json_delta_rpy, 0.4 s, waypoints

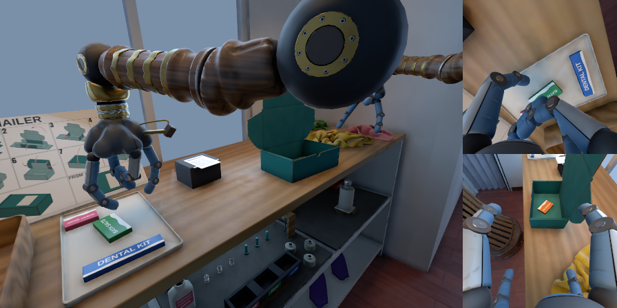R 549 -363 173, 0 74 -67, 71 -47 -52, 195, tips 0 -110 178, 110 0 179, 0 109 179, -109 0 179. L 597 467 80, 1 0 -100, -94 -34 -1, 0, tips 0 -34 116, 42 0 179, 0 7 145, -42 0 179. Base. Camera 86 498 305, 81 -50 -30, -54 -84 -6

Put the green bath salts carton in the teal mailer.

{"right": {"position": {"x": 0.3, "y": 0.7, "z": 0.1}, "thumb": {"thumb_x": 0.0, "thumb_y": 0.1, "thumb_z": 0.0}, "index": {"index_x": -0.1, "index_y": 0.0, "index_z": -0.3}, "middle": {"middle_x": 0.0, "middle_y": 0.8, "middle_z": -0.4}, "ring": {"ring_x": -0.1, "ring_y": -0.1, "ring_z": -0.1}}, "left": {"position": {"x": 4.7, "y": 53.6, "z": -44.5}, "rotation": {"roll": -0.1, "pitch": 0.3, "yaw": -1.2}, "thumb": {"thumb_x": 0.0, "thumb_y": 1.1, "thumb_z": 1.9}, "index": {"index_x": 0.1, "index_y": 0.0, "index_z": -0.1}, "middle": {"middle_x": 0.0, "middle_y": 5.3, "middle_z": -5.7}, "ring": {"ring_x": -0.2, "ring_y": 0.0, "ring_z": 0.0}}}
